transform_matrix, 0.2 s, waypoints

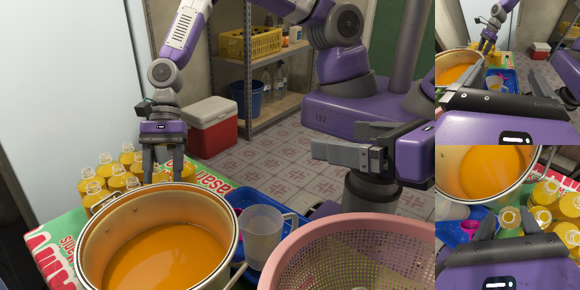R 593 -233 161, 46 39 -80, 65 -76 0, 54. L 471 87 317, -9 -96 -25, -99 12 -9, 94. Camera 858 252 539, -58 -65 -49, -72 69 -6
right matrix: 0.612 0.645 0.457 0.593 0.515 -0.764 0.389 -0.233 0.600 -0.003 -0.800 0.161; gripper: 0.054
left matrix: -0.112 -0.990 -0.091 0.471 -0.243 0.116 -0.963 0.087 0.964 -0.086 -0.253 0.317; gripper: 0.094

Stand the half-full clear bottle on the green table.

right matrix: 0.611 0.645 0.459 0.594 0.515 -0.764 0.388 -0.233 0.601 -0.001 -0.799 0.159
